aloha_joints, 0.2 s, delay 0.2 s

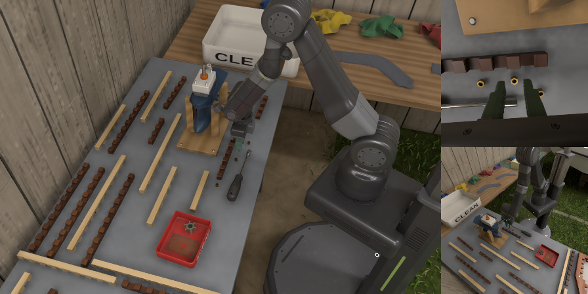R joints -17 49 104 0 27 -7, 473 58 33, 0 0 -100, 40 -92 0, 24. Torso joints 439. Base. Camera -104 867 1115, 43 -52 -74, -77 -64 0
[-0.297, 0.852, 1.814, -0.002, 0.476, -0.115, 0.22, 0.439, 0.000, 0.000, 0.000]

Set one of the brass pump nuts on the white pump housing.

[-0.298, 0.871, 1.811, -0.001, 0.461, -0.113, 0.22, 0.439, 0.000, 0.000, 0.000]
